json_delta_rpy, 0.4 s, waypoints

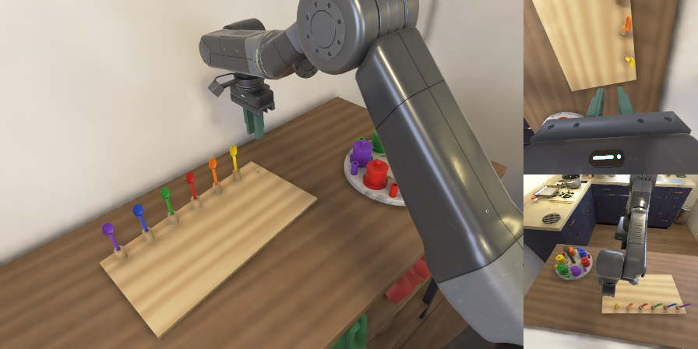R 735 -21 176, 0 0 -100, 99 14 0, 24. Base. Camera 99 313 631, 68 -36 -64, -52 -85 -7

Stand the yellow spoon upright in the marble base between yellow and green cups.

{"arm": {"position": {"x": 42.8, "y": 48.2, "z": -17.9}, "rotation": {"roll": 0.1, "pitch": -0.3, "yaw": 6.1}}, "base": {"forward": -0.1, "left": 0.1, "turn_left": 0.0}}
